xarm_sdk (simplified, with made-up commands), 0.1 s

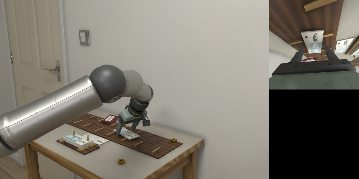R 666 54 36, 12 54 -83, -98 21 0, 75. Base. Camera -134 -690 466, 74 64 -22, 65 -76 -1
arm.set_servo_cartesian([666.0, 54.0, 35.6, 179.9, 33.9, -102.4])
arm.set_gripper_position(577)
base.move(0.0, 0.0, 0.0)

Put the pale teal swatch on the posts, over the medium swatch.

arm.set_servo_cartesian([665.5, 56.0, 27.6, 180.0, 33.9, -102.3])
base.move(0.1, -0.2, 0.0)
